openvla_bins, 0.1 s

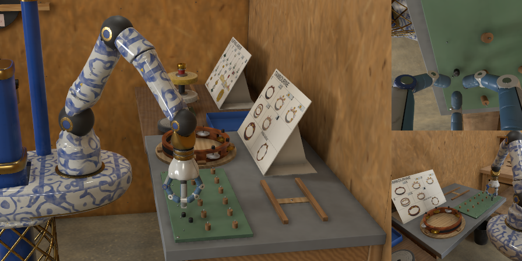R -35 213 1680, -1 93 36, 88 18 -44, 22, tips 0 -19 133, 16 9 133, -16 9 132. Base. Camera 1705, 0 -93 -36

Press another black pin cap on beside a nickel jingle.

128 128 128 128 128 128 39 128 128 128 128 128 128 128 128 128 128 128 128
